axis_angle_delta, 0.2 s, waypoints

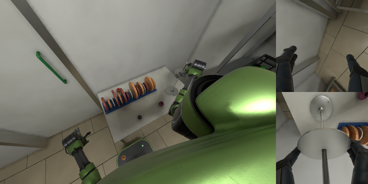R 459 -710 295, 48 4 -88, -10 100 0, 115, tips 0 -63 146, 12 68 146, -12 71 146. L 448 326 43, 60 18 -78, -75 -21 -63, 126, tips 0 75 145, 12 -74 147, -12 -74 147. Base. Head -29 56. Camera 95 -37 921, 49 -27 -83, -48 -88 0

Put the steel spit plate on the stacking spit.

right position: 0.0 0.2 -6.7; rotation: -0.42 -0.85 -0.32 0.2; gripper: 10.0; thumb: 0.0 4.2 -0.1; index: 0.0 -3.0 0.4; middle: 0.0 -3.4 0.4
left position: 0.0 0.0 0.0; rotation: -0.99 0.13 0.00 0.1
base: 0.0 0.0 0.0
